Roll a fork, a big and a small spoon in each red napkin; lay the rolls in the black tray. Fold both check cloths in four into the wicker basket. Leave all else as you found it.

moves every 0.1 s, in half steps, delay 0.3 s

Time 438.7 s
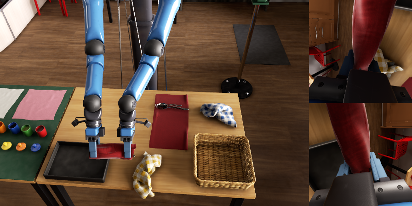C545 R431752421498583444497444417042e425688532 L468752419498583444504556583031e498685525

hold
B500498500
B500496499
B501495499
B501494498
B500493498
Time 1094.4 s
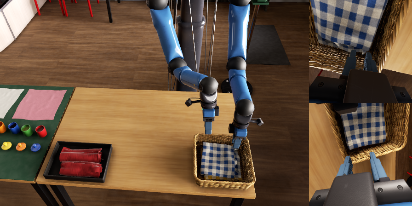C545 R559747449506597475490476404042e528719532 L594769444498599487510513599025e604719531

L505462503494500499500
L505464503496500499507
L505466503496500501500
L504468501494500501506
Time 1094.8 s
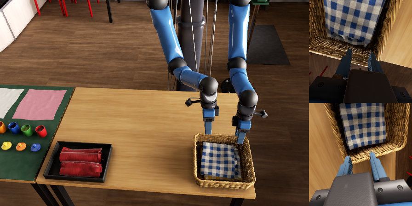C545 R559747449506597475490475404042e528719532 L596758444497598482509518598041e605720532

L502472501
L502476501496500499503
L502484500
L500490502
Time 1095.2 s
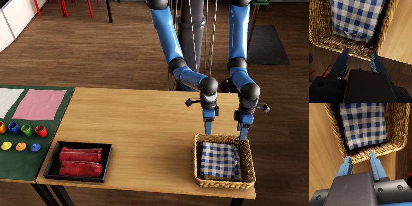C545 R559747449506597475490475404042e528719533 L597750445497597478509523597054e605721533

hold
hold
hold
R499492504496500501504 L499494502496500501503
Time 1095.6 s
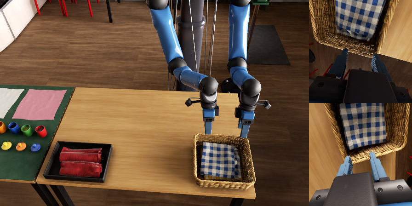C545 R559747449506597475490475404042e528719533 L598747445498597476510524597057e605721533

R498486507493500504511 L499486506492500502508
R495480512489500505500 L499480513488500501500
R494476516487502505509 L500476516486500501511
R492476518485502506500 L498474517486500501500
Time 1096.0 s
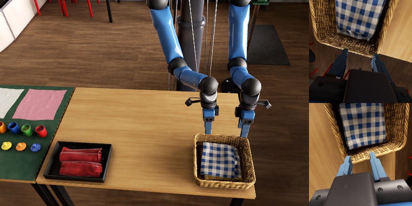C545 R559746449506596474490474404042e528720533 L597746445497597475509525596057e605721533

R490476519485502508508 L498476517486500501505
R488478519487502507500 L498478517486500501500
R488480519487502505507 L496480519486500501505
R486480520487502505500 L497480521486500501500
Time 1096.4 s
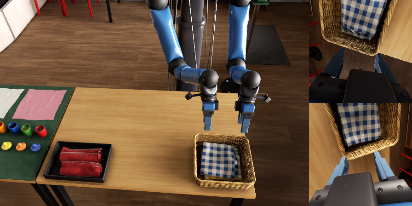C545 R557741453501593463491463407067e528725539 L597741449496593464509536593075e606727539

R485480522487502505503 L497480521486500501503
R485480524486500503500 L495482522485500499500
R485482524484500504503 L495482522485500499500
R481484525486500503500 L495482524486500501500
